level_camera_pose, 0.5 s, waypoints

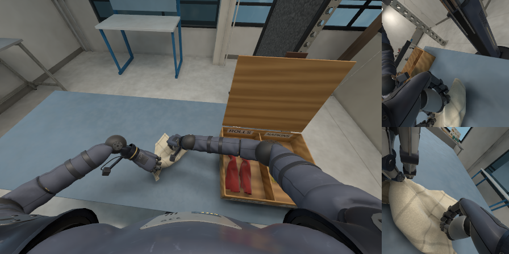R -101 701 340, -4 100 3, -78 -5 62, 0, tips 17 43 122, 20 58 125, 4 57 125, -12 53 122, -28 55 109. L -185 633 206, 10 98 18, -88 0 48, 0, tips 16 -45 122, 20 -57 126, 4 -53 124, -12 -50 122, -28 -52 109. Base. Head 0 54. Camera 716, 0 81 58, 100 0 0
R475675335496600503422495562000t500500500i500500500m500500500r500500500l500500500 L454658301510598518412500548000t500500500i500500500m500500500r500500500l500500500 B500500500 E500500

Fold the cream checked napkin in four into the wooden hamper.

R473668337497600502420497560000t501513495i500490496m500496498r500499500 L450653302510598517413500550000t501488495i499511496m500503498r500501500
